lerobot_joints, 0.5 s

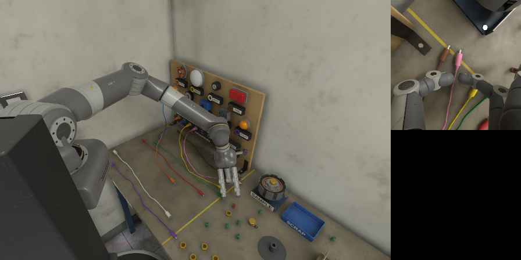R joints 17 91 -59 90 -81 -49 -81, 315 -548 25, -15 -25 -96, -98 19 10, 6, tips 0 -16 158, 30 124 158, 0 14 160, -30 122 159. Torso joints 934. Base. Camera -367 -329 798, 82 -6 -58, -7 -100 0
{"j1.pos": 16.9, "j2.pos": 91.0, "j3.pos": -59.1, "j4.pos": 90.2, "j5.pos": -80.9, "j6.pos": -49.5, "j7.pos": -81.4, "grip.pos": 4, "thumb_x.pos": 0.0, "thumb_y.pos": -16.1, "thumb_z.pos": 157.7, "index_x.pos": 30.3, "index_y.pos": 123.6, "index_z.pos": 158.1, "middle_x.pos": 0.0, "middle_y.pos": 13.7, "middle_z.pos": 159.8, "ring_x.pos": -30.3, "ring_y.pos": 122.5, "ring_z.pos": 159.0, "t1.pos": 933.6, "forward.pos": 0.0, "left.pos": 0.0, "turn_left.pos": 0.0}

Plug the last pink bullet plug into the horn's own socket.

{"j1.pos": 20.7, "j2.pos": 92.4, "j3.pos": -58.8, "j4.pos": 83.9, "j5.pos": -86.1, "j6.pos": -54.1, "j7.pos": -66.7, "grip.pos": 4, "thumb_x.pos": 0.0, "thumb_y.pos": -15.9, "thumb_z.pos": 157.7, "index_x.pos": 30.3, "index_y.pos": 125.2, "index_z.pos": 157.0, "middle_x.pos": 0.0, "middle_y.pos": 13.8, "middle_z.pos": 159.7, "ring_x.pos": -30.3, "ring_y.pos": 125.5, "ring_z.pos": 156.1, "t1.pos": 933.6, "forward.pos": 0.0, "left.pos": 0.0, "turn_left.pos": 0.0}
